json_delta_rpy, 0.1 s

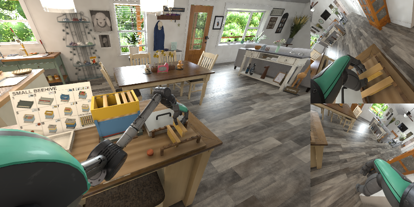R 366 -405 1350, 0 0 -100, 100 -1 0, 34, tips 15 22 124, 21 72 125, 4 72 125, -13 72 122, -27 74 109. L 589 202 1054, 0 0 -100, -79 61 0, 16, tips 15 -30 124, 24 -61 125, 6 -62 125, -10 -42 56, -22 -41 51. Base. Head 31 32. Camera 79 46 1502, 72 44 -53, 52 -85 0

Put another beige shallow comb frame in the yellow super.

{"left": {"position": {"x": -1.0, "y": 3.0, "z": 12.6}, "grip": 0.01}}
